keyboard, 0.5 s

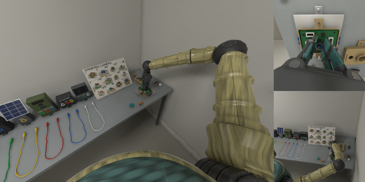R 88 586 713, 0 100 1, -34 -1 94, 23. Base. Head -14 42. Camera 653, 0 67 74, 100 0 0

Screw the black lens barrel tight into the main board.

> f1 e57 x4
